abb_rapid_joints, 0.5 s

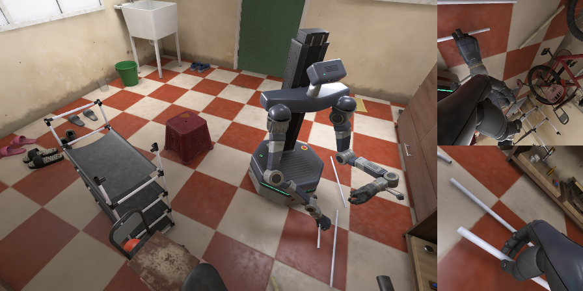R joints 14 39 -99 50 49 -16 0, 455 45 56, 2 2 -100, 59 81 3, 7, tips 15 33 125, 24 55 126, 6 55 126, -10 42 56, -22 41 51. L joints 31 29 -26 78 85 -97 95, 497 77 436, -3 -95 31, -12 31 94, 32, tips 15 -23 125, 23 -71 125, 7 -70 125, -10 -40 66, -21 -39 60. Torso joints 36. Base. Camera 959 -793 1392, -72 19 -67, 25 97 1
T_ROB_R: MoveAbsJ [13.6,38.5,-98.6,49.6,48.9,-15.9,0.0], vmax, fine, tool0;
T_ROB_R: g_MoveTo 6.7;
T_ROB_R: Set_thumb [15.2,33.5,124.8];
T_ROB_R: Set_index [24.1,55.2,125.6];
T_ROB_R: Set_middle [6.1,55.2,125.8];
T_ROB_R: Set_ring [-10.5,42.3,56.2];
T_ROB_R: Set_little [-21.9,41.5,50.8];
T_ROB_L: MoveAbsJ [31.3,29.4,-25.6,77.8,84.8,-96.8,95.4], vmax, fine, tool0;
T_ROB_L: g_MoveTo 32.3;
T_ROB_L: Set_thumb [15.3,-23.2,124.6];
T_ROB_L: Set_index [23.3,-70.6,125.4];
T_ROB_L: Set_middle [6.7,-70.3,125.0];
T_ROB_L: Set_ring [-10.0,-39.8,66.0];
T_ROB_L: Set_little [-21.3,-38.7,59.5];
Set_torso [36.3];
Set_base [0.0,0.0,0.0];

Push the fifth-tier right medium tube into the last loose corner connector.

T_ROB_R: MoveAbsJ [28.2,48.4,-111.0,68.7,67.1,-14.5,-16.2], vmax, fine, tool0;
T_ROB_R: g_MoveTo 0.0;
T_ROB_R: Set_thumb [16.2,45.7,120.9];
T_ROB_R: Set_index [23.0,50.3,123.8];
T_ROB_R: Set_middle [6.2,49.7,123.7];
T_ROB_R: Set_ring [-10.7,42.6,55.9];
T_ROB_R: Set_little [-21.4,41.0,51.6];
T_ROB_L: MoveAbsJ [31.3,26.1,-25.7,74.9,82.8,-94.3,89.5], vmax, fine, tool0;
T_ROB_L: g_MoveTo 32.2;
T_ROB_L: Set_thumb [15.2,-23.2,124.6];
T_ROB_L: Set_index [23.4,-70.5,125.4];
T_ROB_L: Set_middle [6.7,-70.2,125.0];
T_ROB_L: Set_ring [-10.0,-39.7,66.0];
T_ROB_L: Set_little [-20.5,-38.8,59.0];
Set_base [0.1,-0.1,0.0];
